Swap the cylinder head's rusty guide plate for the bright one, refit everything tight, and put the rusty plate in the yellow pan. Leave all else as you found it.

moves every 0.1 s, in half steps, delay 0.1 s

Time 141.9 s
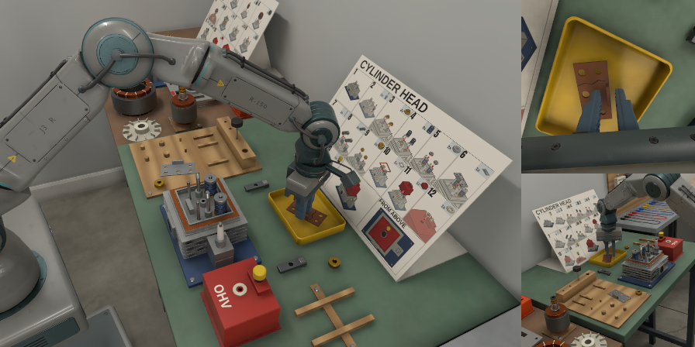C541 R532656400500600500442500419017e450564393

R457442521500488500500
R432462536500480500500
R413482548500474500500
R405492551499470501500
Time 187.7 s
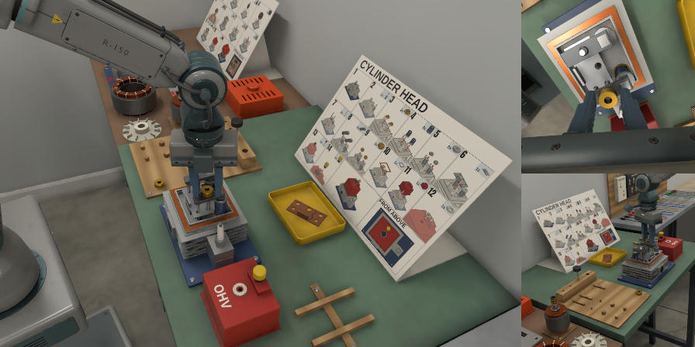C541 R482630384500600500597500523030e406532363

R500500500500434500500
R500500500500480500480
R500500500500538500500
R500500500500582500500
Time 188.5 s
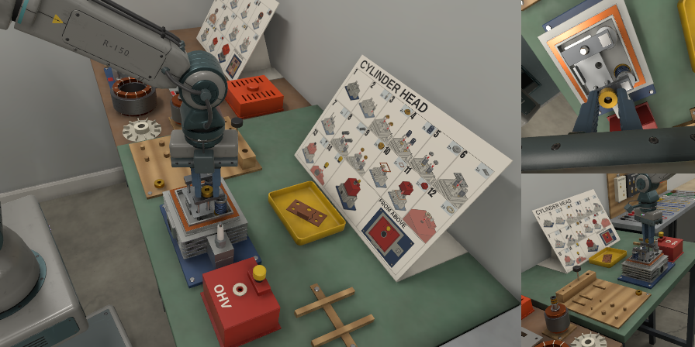C541 R482630384500600500599500487022e406532364

R501500501501610499500
R501500501501610499500
R501500501501610499500
R501500501501610499500
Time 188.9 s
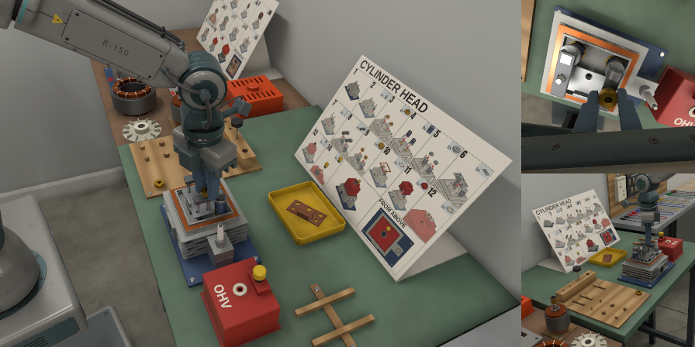C541 R482630384500600500563500422022e406532364

R503500500501610499500
R503500500501610499500
R503500500501610499500
R503500500501608499500
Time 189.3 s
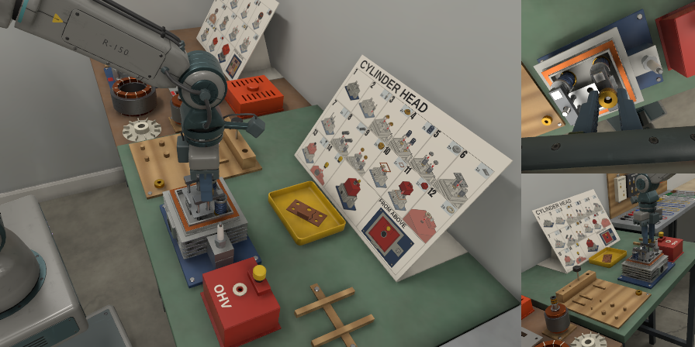C541 R482630384500600500491500400022e406532365

R503500500501608499500
R503500500501610499500
R501500499501610499500
R501500499501610499500
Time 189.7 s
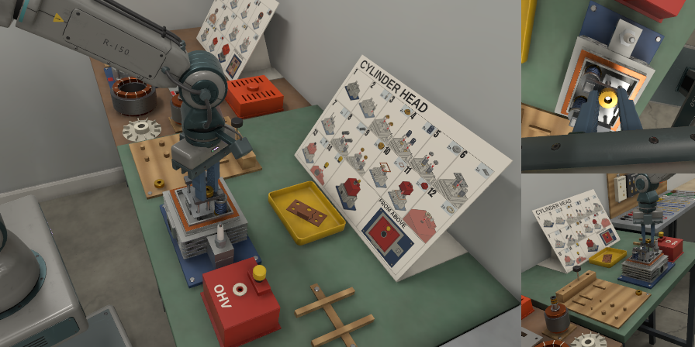C541 R482630384499600500424499434022e406532366

R501500499501610499500
R501500499500604497500
R501500499500568497500
R501500499500520497510
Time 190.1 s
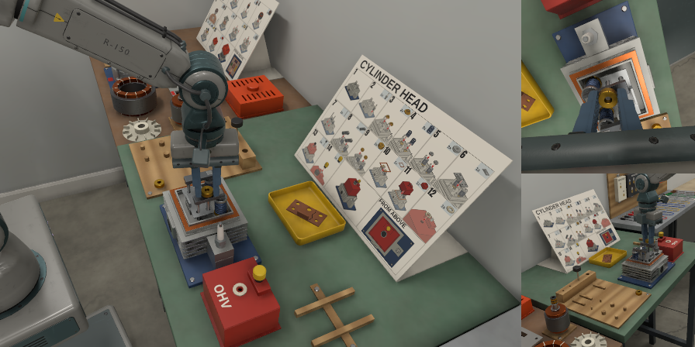C541 R482630384499600500400499502022e405532366

R501500499499462499507
R500500500500418500500
R500500500500396500500
R500500500500390500500
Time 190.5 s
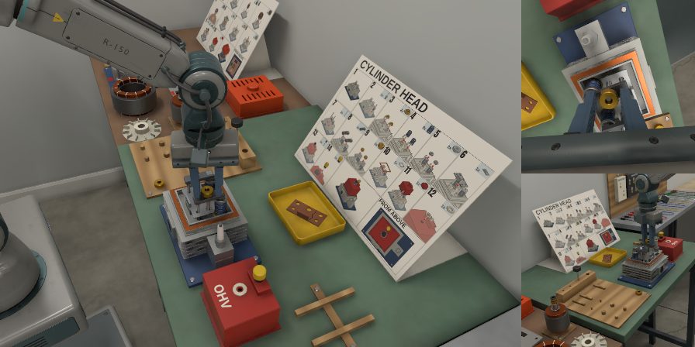C541 R482630384500600500405500470029e406532366

R500498500500390500500
R500498500500390500500
R500500500500390500500
R500500500499390499500
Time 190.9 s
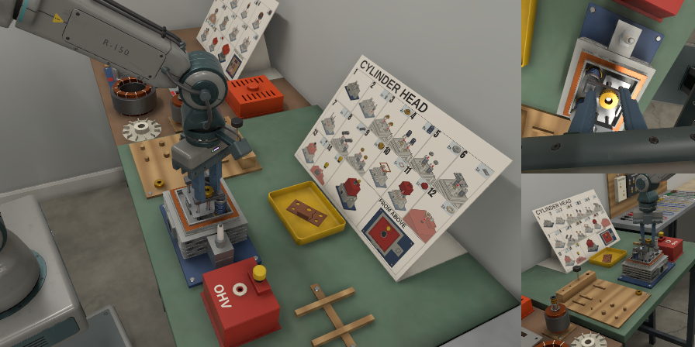C541 R482630384500600500452500412029e406532365

R500500500499390499500
R500500500500392500500
R500500500499392501500
R500500500497390500500
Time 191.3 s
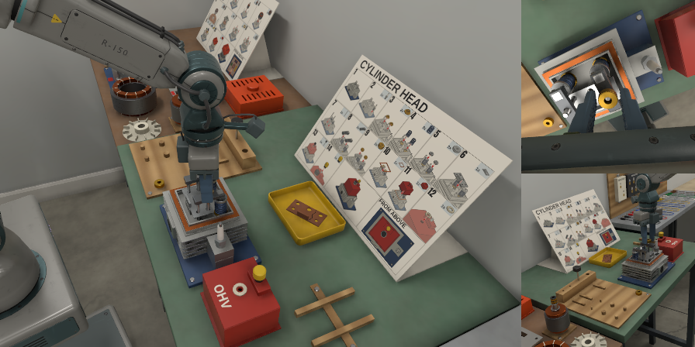C541 R482630384500600500526500404029e406532364

R500500500499390499500
R500500500500390500500
R500500500500390500500
R500500500499390501500
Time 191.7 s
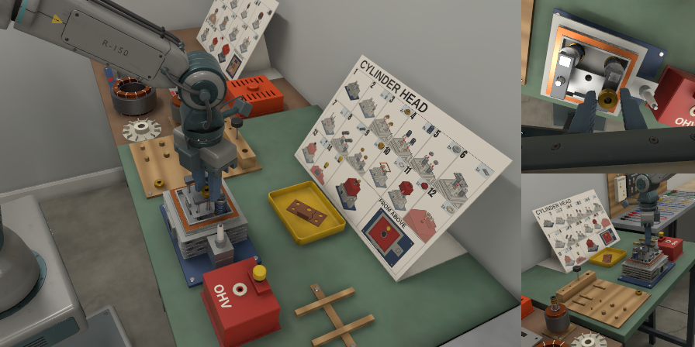C541 R482630384500600500586500449029e406532363

R499500499499392501500
R500500500500392500500
R500500500500390500500
R500498500499396499500
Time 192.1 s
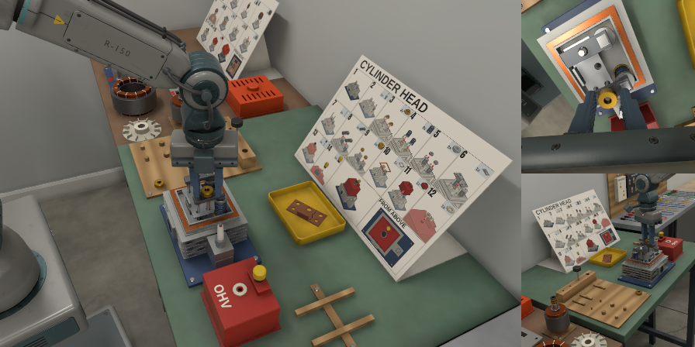C541 R482630384500600500597500523029e406532363

R500500500499432499500
hold
hold
hold
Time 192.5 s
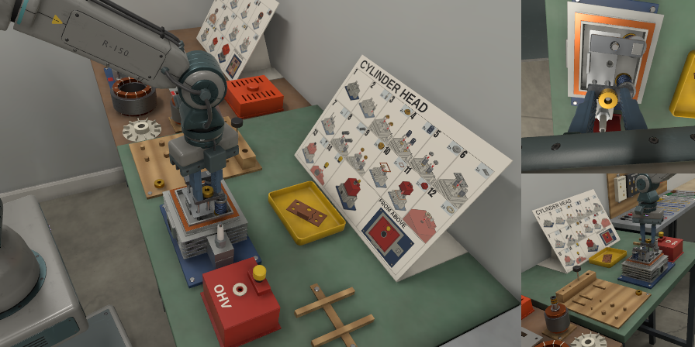C541 R482630384500600500581500559029e406532362

R501500499500544500480
R500500500501586501500
R501500501501608501500
R501500501500608500500
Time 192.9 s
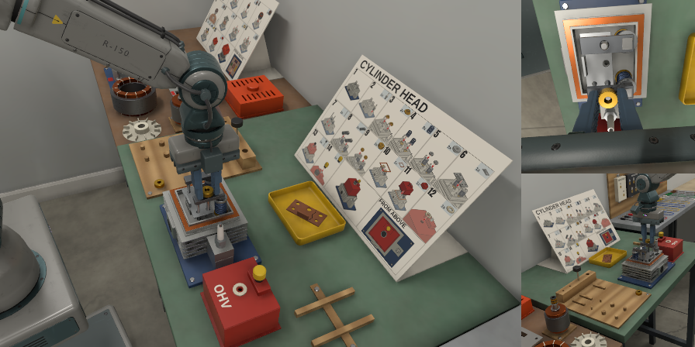C541 R482630384500600500597500525022e406532363

R501500501500610500500
R501500501501610499500
R501500501501610499500
R501500501501610499500
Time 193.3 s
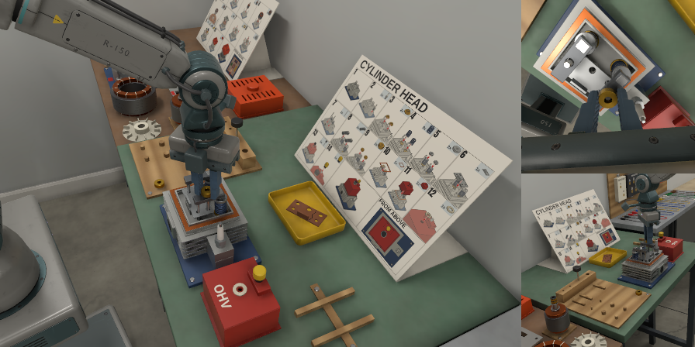C541 R482630384500600500587500451022e406532363

R501500501501610499500
R501500501501610499500
R501500501501608499500e497502511
R503500500501608499500
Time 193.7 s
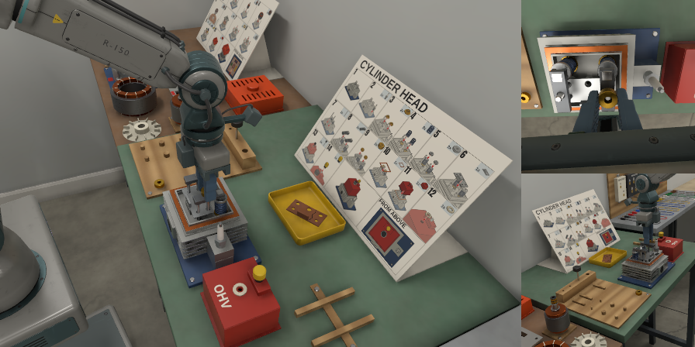C541 R482630384500600499529500404022e406532365

R503500500501610499500
R503500500501610499500
R503500500501610499500
R503500500501610499500
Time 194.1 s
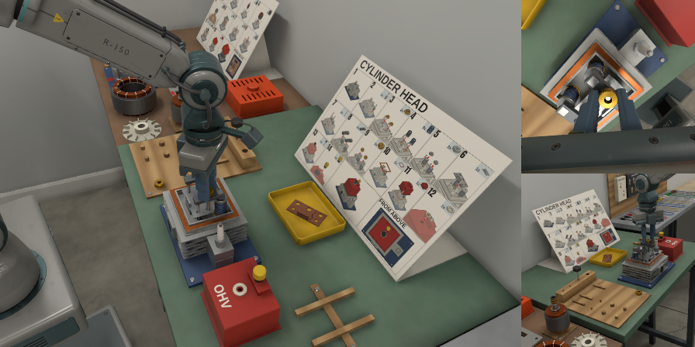C541 R482630384499600499455499411022e406532366

R503500500501610499500
R503500500501610499500
R503500500501610499500
R501500499500602497500
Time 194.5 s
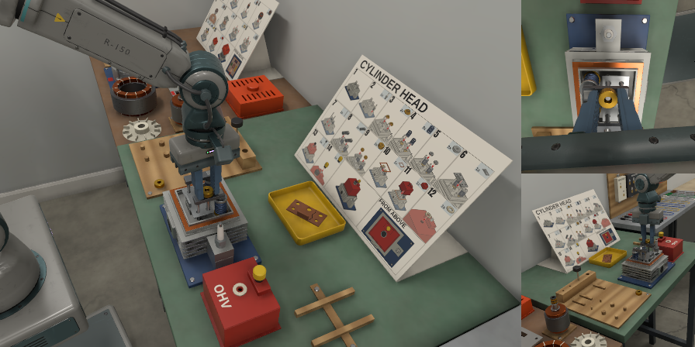C541 R482630384499600500405499468022e406532367

R501500499500566497500
R501500499500520497510
R501500499500464497507
R500500500501418499500
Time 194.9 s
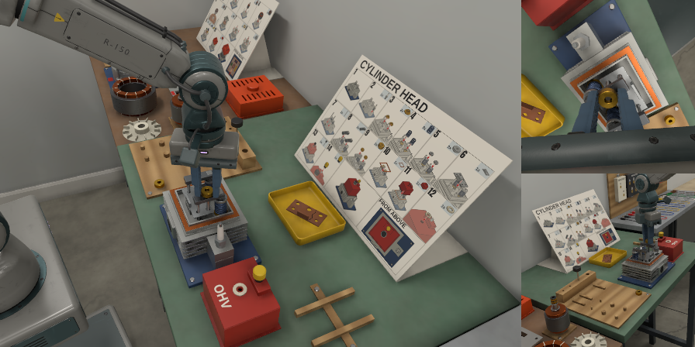C541 R482630384500600500400500502032e405532367

R499500501500394500500
R500500500500390500500
R500500500499392499500
R500498500499392499500
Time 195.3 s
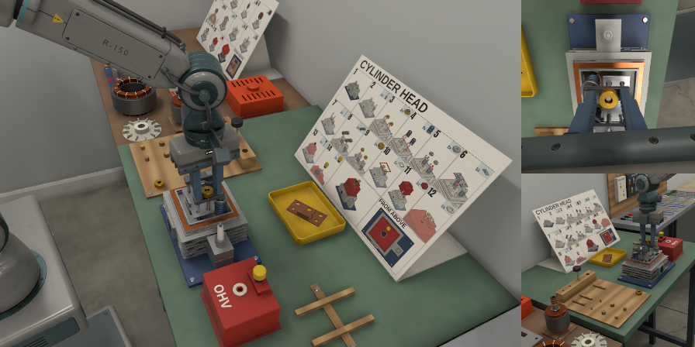C541 R482630384500600500423500436029e405532366

R500500500499390501500
R500500500499390501500
R500500500500390500500
R500498500500390500500
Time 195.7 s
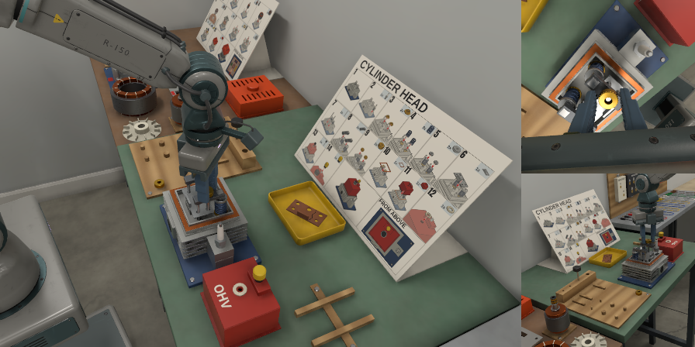C541 R482630384500600500489500401029e406532365

R500500500500390500500
R500500500500390500500
R500500500499392499500
R500500500499392499500
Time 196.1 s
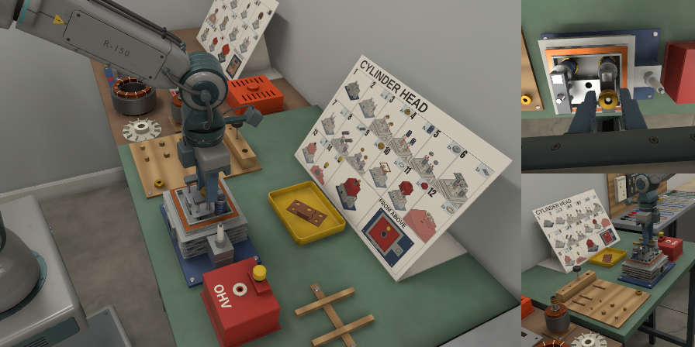C541 R482630384500600500561501421029e406532364

R500500500500390500500
R499500499499390501500
R500498500499390499500
R500500500499390499500
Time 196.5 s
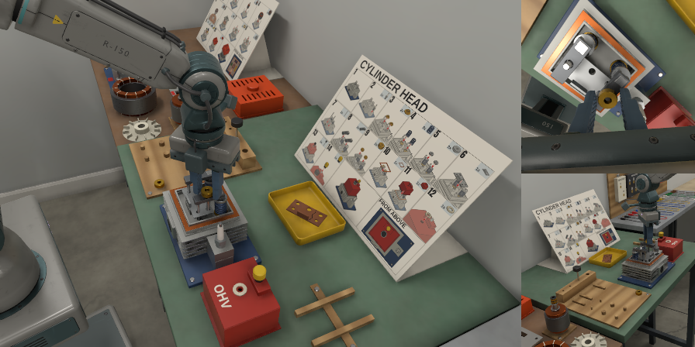C541 R482630384500600500599500485029e406532363

R500500500500390500500
R500500500499398501500
R501500501500434500500
R500500500500480500480
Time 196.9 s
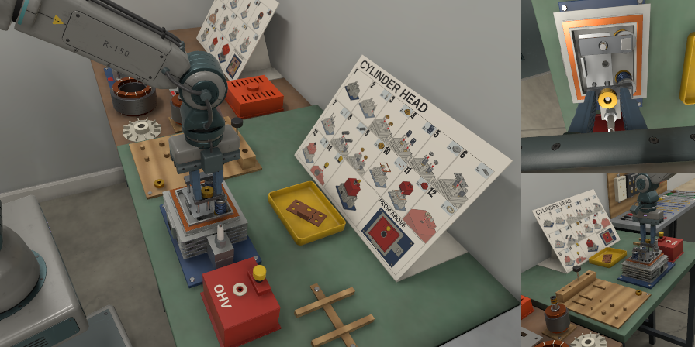C541 R482630384500600500584500555029e406532363

R500500500500538500500
R501500501500582500500
R501500501501606499500
R501500501501610499500
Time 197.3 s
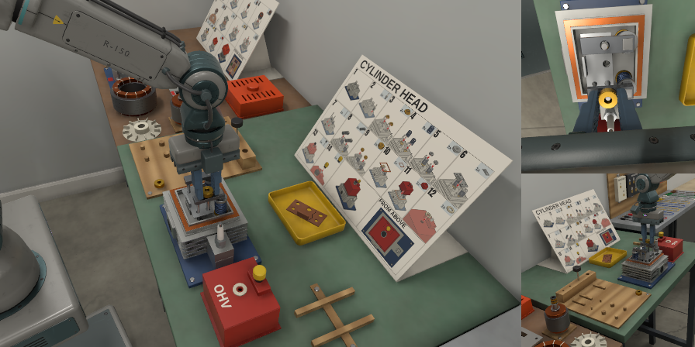C541 R482630384500600500596500526021e406532363

R501500501500612500500
R501500501501610499500
R501500501501610499500
R501500501501610499500
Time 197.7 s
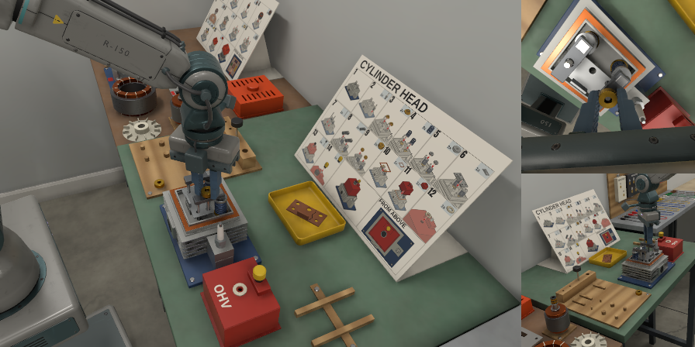C541 R482630384500600500587500452021e406532364

R501500501501610499500
R501500501501610499500
R501500501501610499500
R501500501501610499500
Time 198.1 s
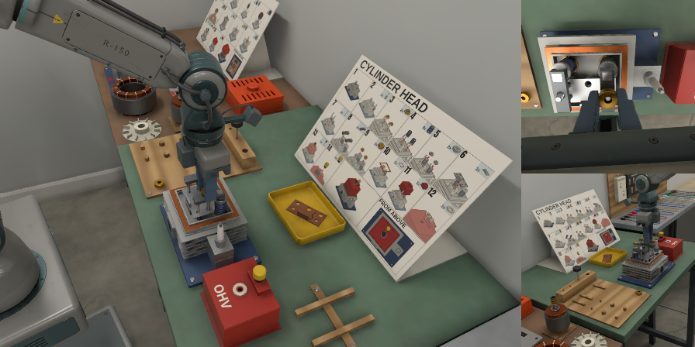C541 R482630384500600500529500404021e406532365

R501500501501610499500
R501500501501610499500
R503500500501610499500
R503500500501610499500
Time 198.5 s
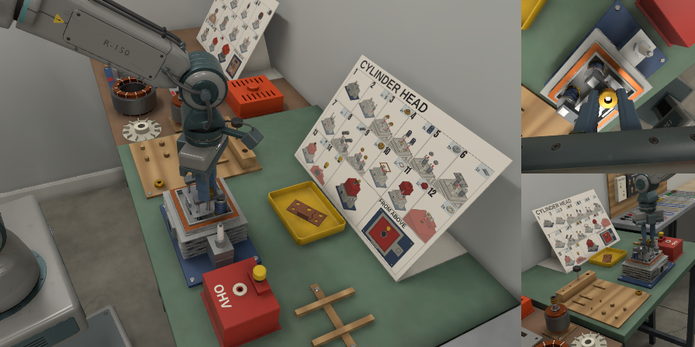C541 R482630384499600500454499411021e406532365

R503500500501610499500
R501500501501610499500
R501500501501610499500
R501500501501602499500
